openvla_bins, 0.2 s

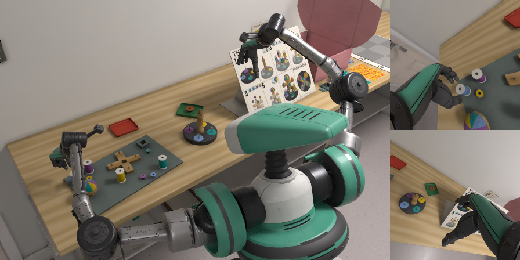R 197 -228 1349, 1 80 61, -42 -55 72, 96, tips 15 -12 123, 21 106 124, 4 106 125, -13 107 122, -28 104 102. L -431 136 1282, 1 80 61, 75 39 -53, 38, tips 15 -20 124, 24 -73 126, 6 -74 125, -10 -40 66, -21 -39 60. Base. Camera 960, -1 -80 -61

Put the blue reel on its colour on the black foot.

128 128 128 128 128 128 255 128 128 128 128 128 128 128 128 128 128 128 128 128 128 128 128 130 129 128 128 128 101 128 128 128 128 128 128 128 128 128 128 128 128 128 128 128 128 128 128
